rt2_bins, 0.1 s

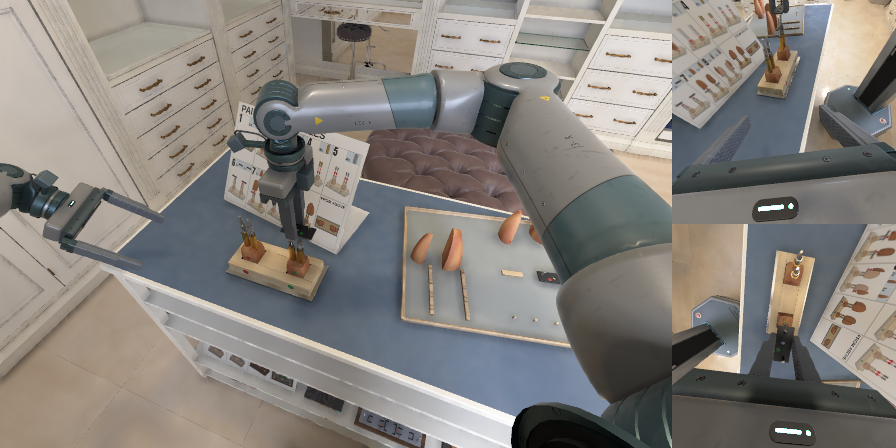R 594 -96 193, 0 0 -100, 79 -62 0, 29. L 721 221 134, -24 -75 -62, -95 30 0, 128. Base. Head -19 46. Camera 134 -26 681, 65 -23 -72, -33 -95 0

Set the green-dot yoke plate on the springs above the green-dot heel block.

0 128 128 128 128 128 128 218 128 128 128 128 128 128 0 128 128 128 128 128
